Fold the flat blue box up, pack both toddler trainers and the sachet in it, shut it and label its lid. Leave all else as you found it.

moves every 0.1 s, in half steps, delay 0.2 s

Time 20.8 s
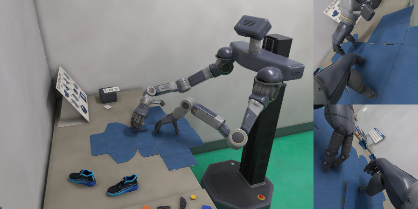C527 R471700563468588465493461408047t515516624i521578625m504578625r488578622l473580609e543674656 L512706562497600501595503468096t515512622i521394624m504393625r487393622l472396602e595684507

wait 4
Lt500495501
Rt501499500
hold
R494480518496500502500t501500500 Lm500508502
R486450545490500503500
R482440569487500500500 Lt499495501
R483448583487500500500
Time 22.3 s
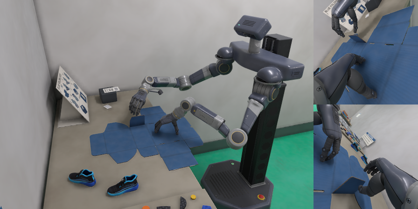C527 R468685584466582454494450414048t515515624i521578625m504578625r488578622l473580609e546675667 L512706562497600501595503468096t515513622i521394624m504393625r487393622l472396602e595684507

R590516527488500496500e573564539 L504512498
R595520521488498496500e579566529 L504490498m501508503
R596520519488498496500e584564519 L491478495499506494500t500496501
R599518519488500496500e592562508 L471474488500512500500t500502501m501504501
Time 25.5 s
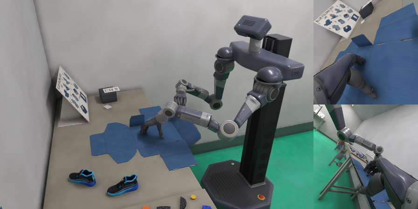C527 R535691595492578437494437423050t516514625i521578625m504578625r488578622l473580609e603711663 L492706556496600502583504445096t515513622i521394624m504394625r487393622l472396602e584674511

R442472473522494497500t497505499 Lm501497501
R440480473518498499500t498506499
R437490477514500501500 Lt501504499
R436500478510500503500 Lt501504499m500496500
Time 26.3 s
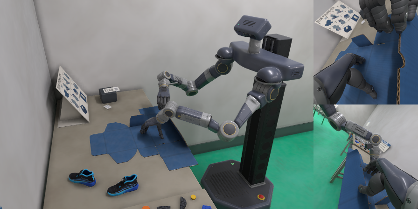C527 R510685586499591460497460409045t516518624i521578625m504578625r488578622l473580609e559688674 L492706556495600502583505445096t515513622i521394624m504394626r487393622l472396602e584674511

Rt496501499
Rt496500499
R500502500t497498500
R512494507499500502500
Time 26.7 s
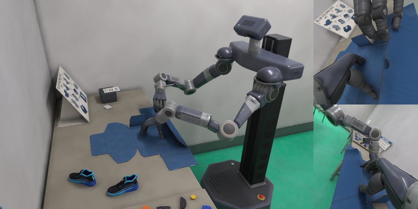C527 R506687585499592462497462408043t515520624i521578625m504578625r488578622l473580609e555685673 L492706556496600502583504445096t515514622i521394624m504393625r487393622l472396602e584674511

R538482519494500501500t498496500
R558480530490500500500t498496500 Lm500499501
R564488535490500500500t499496500
R555502537493502499500t499497500
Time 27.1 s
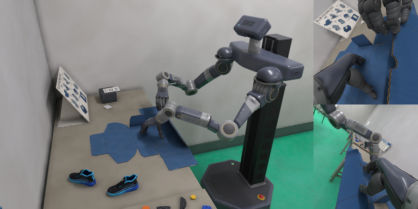C527 R511685588499591459497459409045t513519624i521578625m504578625r488578622l473580609e558687675 L491706556496600502583504445096t515514622i521394624m504393625r487393622l472396602e584674511

R535516540498508499500t500497500e555532517
R512528543504514498500e548522517 Lt501503498
R491542544512522497500t501499500
R472550542518524496500t502501500i499491500
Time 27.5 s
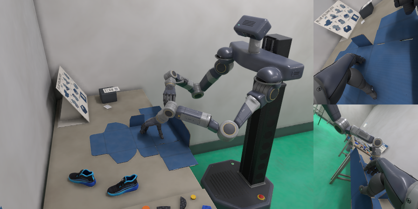C527 R521686596496589455493455411051t513515624i521584626m504578625r488578622l473580609e571695678 L492706556496600502583505445096t515513622i521394624m504393625r487393622l472396602e584674511

R467540535517520498500i500498500
R461524515514506498500 Lt501504499
R451502482514486498500
R454486454513474500500t499500501
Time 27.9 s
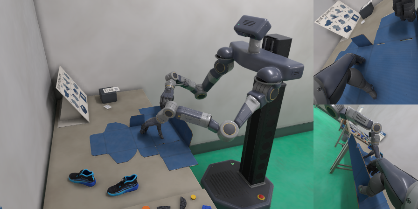C527 R515695605492594466478465409047t516516624i521577625m504578625r488578622l473580609e577698680 L492706556495600502583505445096t515513621i521394624m504393625r487393622l472396602e584674511

R472482435510472500500
R497482429510472500500t497503500 Lm500499500
R518486431510474500500e445460467
R536494437510476500500t497506499
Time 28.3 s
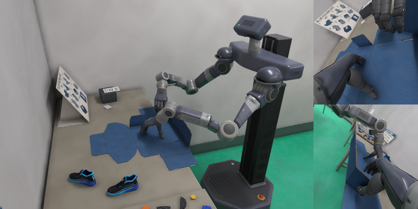C527 R508693595499597474496474404051t517512625i521577625m504578625r488578622l473580609e560687678 L491706556496600502583505445096t515514621i521394624m504394625r487393622l472396602e584674511

R550502445510476503500
R560512455509476502500t498507499
R565522469509476502500 Lm500499501
R550522481507482501500
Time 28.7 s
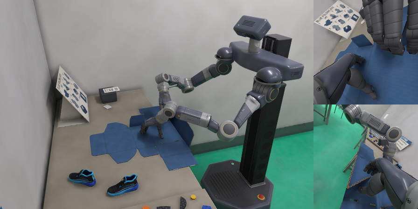C527 R516693583502598482515482403049t514514625i521577625m504578625r488578622l473580609e551681671 L491707556496600502583505445096t515514621i521394624m504394625r487393622l472396602e584674511

R525512491t501505500
Rt502504500 Lm500500501
R500500500500500500500t503502500
R500500500
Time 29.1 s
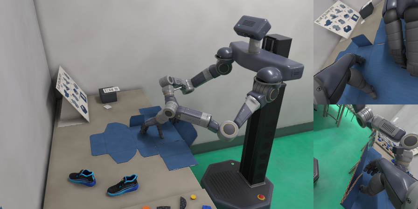C527 R525696579503599486525486404045t513518624i521577625m504578625r488578622l473580609e551682668 L492706556496600502583505445096t515514622i521394624m504393625r487393622l472396602e584674511

Rt503500500
Rt502499500
R502500497t502499500
Rt502498500
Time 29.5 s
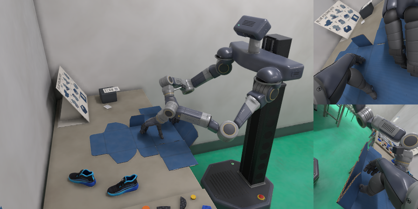C527 R525696579503599486525486404044t514519624i521577625m504578625r488578622l473580609e551682668 L492706556496600502583505445096t515514622i521394624m504393625r487393622l472396602e584675511

hold
hold
Rt502498500
R500480503497502500500t501498501
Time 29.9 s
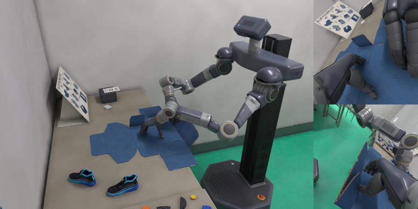C527 R525696579503599486525486404046t515517624i521577625m504578625r488578622l473580609e551682668 L492706556496600502583505445096t515514622i521394624m504393625r487393622l472396602e584675511

R497436508491506498500e489480511
R491408518486510499500e486472517
R485406532483510499500e493478522
R479428552484510498500t500501500e507492531
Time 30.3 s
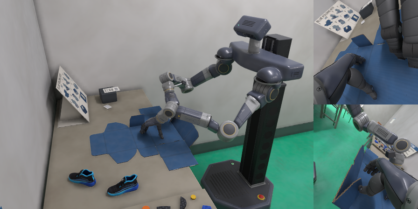C527 R524687580503598482522482404048t516515625i521577625m504578625r488578622l473580609e550680669 L491706556496600502583505445096t515514622i521394624m504393625r487393622l472396602e584675511

R470466578484510498500e526512541 Lm500501500
R465494594484510498500e540524546 Lm500501500
R463504600484510498500t499501499e544526542
R463508600486510499500e541522535
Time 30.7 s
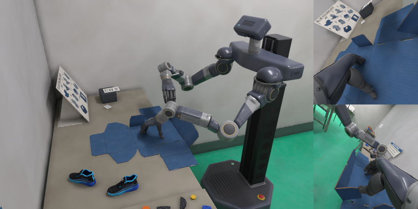C527 R519674594502595469514469406048t516515625i521577625m504578625r488578622l473580609e552679676 L492706556496600502583505445096t515514622i521394624m504393625r487393622l472396602e584674511

R464516599486510499500e538520529
R466524595487510497500e537520524 L508510496m500500501e501498496
R469536592487508497500e535518517 L508490496
R470544591486508499500e533518513 L516474499500494497500
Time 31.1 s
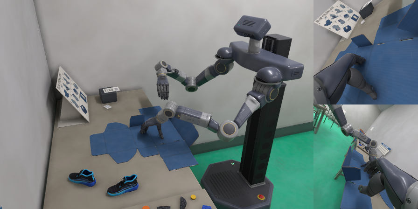C527 R510677616500590457506457410047t515516624i521577625m504578625r488578622l473580609e562684684 L492706556496600502583504445096t515514621i521394624m504393625r487393622l472396602e584674511

R471550589486510499500e527514511 L532470507500484500500t500500501
R475552587486510499500e520508510 L546480513498478499500t499497502
R476558583486508499500e514504508 L551492516498476496500t499496502
R478570567490508500500e508502503 L549504515498476496500
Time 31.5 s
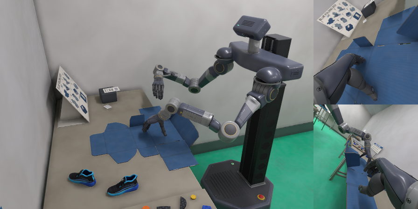C527 R504686634499586448500448414047t515516624i521577625m504578625r488578622l473580609e569688688 L495703557497600501586503449096t516516621i521394624m504393626r487393622l472396602e585673508

R488588539496504499500e506508495 L541516512500478497500
R495580509500502500500 L529526508500486497500
R498542483 L517532501
R497510468 L508528499500498500500
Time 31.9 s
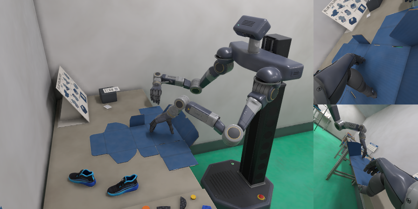C527 R499704648497581441495441420047t515516624i521577625m504578625r488578622l473580609e572690688 L506704560500600500594500467096t515512623i521394624m504394626r487393622l472396602e590678507

R498500463 L507522498
R498500470
R497500485
Lt501500500m500503501
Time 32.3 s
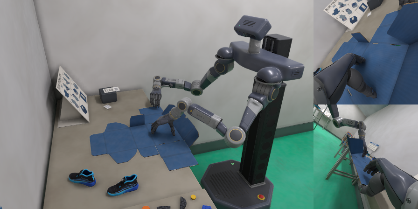C527 R499707642496581442495441419047t515516624i521577625m504578625r488578622l473580609e572692685 L507706560497600500595503469096t514512623i521394624m504392625r487393622l472396602e592681507

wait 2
Rt500500501
Lt502499500
R501498498 Lm500503502
Rt500501500 Lm500504502
hold
Rt500501499 Lt501498500
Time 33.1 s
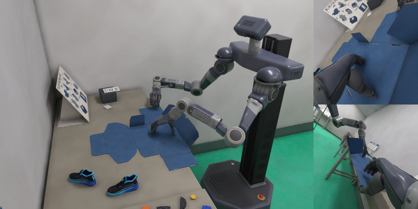C527 R498707641496581442495441419048t515515625i521577625m504578625r488578622l473580609e572693685 L507706560497600500595503469096t515513622i521394624m504392625r487393622l472396602e592681507

Lt501497501
Lt502497501m500505502
Lt502495502
Lt502494502
Lt502494501m499506502
Lt502495501
Lt502496500
R501484496 Lt502496501m499507503
R503446490504498498500
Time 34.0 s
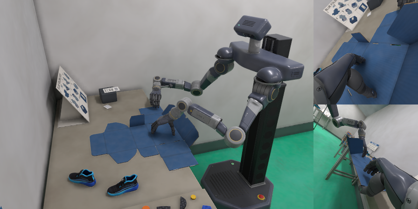C527 R498707641496581442495441419047t515516624i521577625m504578625r488578622l473580609e572693685 L507706560497600500595503468096t515512623i521394624m504392625r487393622l472396602e592681507

R505416484508496499500
R510408475510496500500e479472517 Lm500507502
R511410466510496500500t501501501e478470516
R513416454508496499500e472472506 Lt501495501
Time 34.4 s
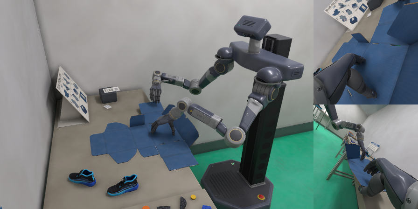C527 R499694639497583445496445417048t515515624i521577625m504578625r488578622l473580609e570690686 L507706561497600500595503468096t515512622i521394624m504393626r487393622l472396602e592681507

R516422444508496499500e470474499
R518426438510496500500t501502500e467470497
R519432434510496500500t501503500 Lm500508501
R521440428510496500500
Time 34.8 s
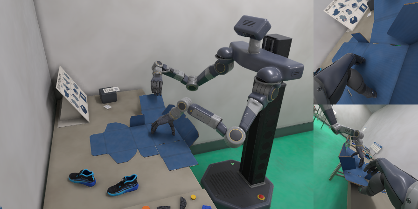C527 R502676629499587451499451413049t515514625i521577625m504578625r488578622l473580609e564684688 L507706560497600500595503468096t515511623i521394624m504393626r487393622l472396602e592681507

R525448423510498500500t501503500
R527456417510498500500
R520470435507496501500t500503499e469472484
R505496484500498500500 Lm500509502
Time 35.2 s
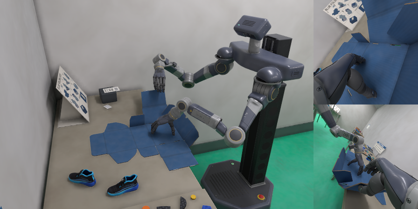C527 R507663613500591459501459409048t515515625i521577625m504578625r488578622l473580609e556677685 L507706560497600500595503468096t515511622i521394624m504393625r487393622l472396602e592681507

R490520533496502499500
R480534565493504499500
R477544578490504500500
R478554574490504500500t501500500 Lm500510502
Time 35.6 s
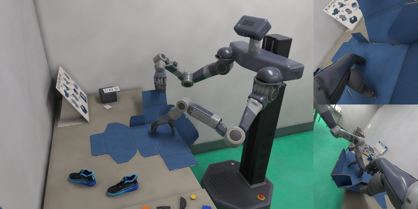C527 R507664612500591460501460409045t515518624i521577625m504578625r488578622l473580609e554675684 L507706560497600500595503468096t516511622i521394624m504392625r487393622l472396602e592681507

R480562568490502500500t500499500
R481566564490502500500e533524510 Lm500510503
R485558552493504499500
R494530528497502500500t500499500 Lt500496501m500511503
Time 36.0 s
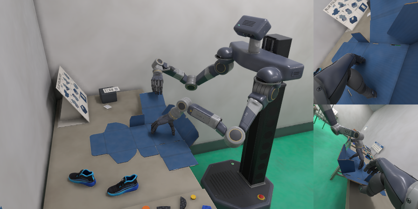C527 R502676629500588452499452412046t515517624i521577625m504578625r488578622l473580609e562683687 L507706560497600500595503468096t516511622i521394624m504393625r487393622l472396602e592681507

R498508506
hold
hold
R501498498
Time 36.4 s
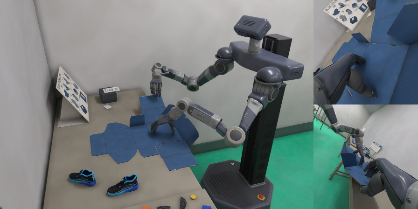C527 R501682634499586449498449414047t515516624i521577625m504578625r488578622l473580609e566685688 L507706560497600500595503469096t515511622i521394624m504393625r487393622l472396602e592681507

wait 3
Lm499511502
R520502510t500491500i500509500m500508500r500509500l500509500 L504506498t500483503i500508501m500512500r500508500l500506503
R553508533t500483500i500517500m500517500r500517500l500515498 L504482498t500480502i500512501m500513500r500512500l500509505
R560490524506504499500t500477500i500524499m500524500r500519500l500519494 L504456498501504498500i500513501r500512500
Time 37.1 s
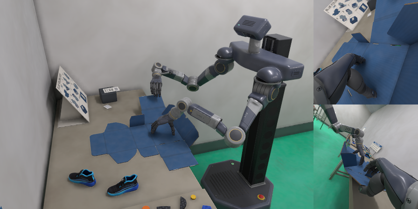C527 R501682634499586450498450414047t515516624i521577625m504578625r488578622l473580609e565685688 L507706561497600500595503469096t515511622i521394624m504393625r487393622l472396602e592681507

R539454482512510497500t500480499i500518499m500520500r500518500l500514494 L504434498507510508500t500490500i500512500m500511500r500512500l501506503
R513444441516512495500t500487499m500513500e477476507 L506430495509514512500t500491500i500512500m500512500r500512500l501508503e502482481
R489466413518512496500t500494499i500505499m500505500r500508499l499506497e460470497 L506432495509516515500t500492500i500511500m500512500r500512500l501510502e505484481
R475488402517514498500 L514440498511516516500t500498500i500505500m500510500r500510500l500511501e512496484
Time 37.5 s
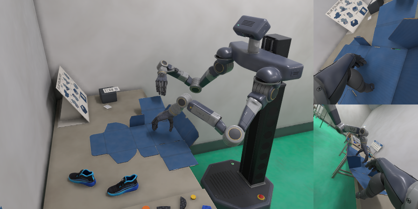C527 R510679637498589454494454412092t515494624i521601625m504601625r488598622l473598606e571688690 L507698561496600502594504465069t515492625i521409626m504407626r488407622l472405607e591678506

R472496402515514497500 L528450499511514516500t500498500i500505500m500505500r500505500l500505500
R474496404515512497500r500501500 L547464501511514516500t500496499m500502499r500504500l500505500
R473498401515512497500 L562478502510514513500t501480497i500511499m500504499l500503500
R471498401516514499500 L568486500510514513500t500498500i500502500m500502500
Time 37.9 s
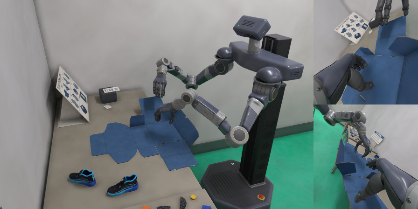C527 R505674617497594466483466407096t515488623i521605624m504606625r487606621l472604602e561682687 L510685560485598511588518456051t515486625i521419626m504421626r488420622l473417609e594677502

R471498401516514499500 L570488501509516515500t499504500m500501500
R472498402515514497500e445450444 L570488504509516515500t499510501e564540499
R471500404515512497500e448444437 L570488504510514513500i500498500m500499500e565538505
R469500403517512498500 L570488504510514513500e566540513
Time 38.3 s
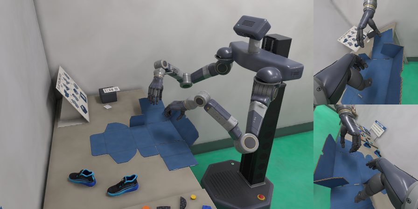C527 R499674596497598479474479406096t515488623i521606624m504606625r487607621l472604602e549673677 L524680561476595520579531448040t515479624i521424625m504423625r488422622l473420609e607686500

R469500403517514498500 L570490504509516515500e565540520
R473516414513512500500 L567494502509516515500
R481546437510510500500 L560498501510516513500
R488574463506506499500 L544510502510516513500
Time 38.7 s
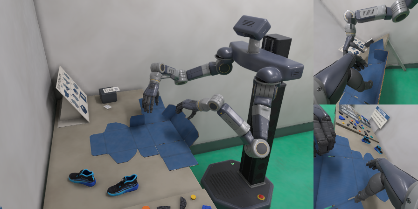C527 R492674574499600492464492407096t515488623i521606624m504606625r487607621l472604602e538661661 L539678562468590530569544442046t515484624i521422625m504422625r488422622l473420609e622695503

R495592486 L521530499510516513500
R500598500 L501548496509514515500
R499600504e519546508 L486560495509514515500
R500586503 L485550496507512511500
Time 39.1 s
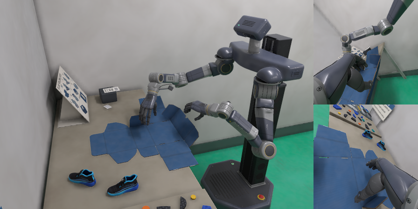C527 R489689565499600497460497408096t515488623i521606624m504606625r487607621l472604602e538664652 L548680562462583541556556439046t515484624i521422625m504422625r488422622l473420609e635705514

R505560504 L494524498
R505532504
R504518505 L503498500499500502500
L500500500
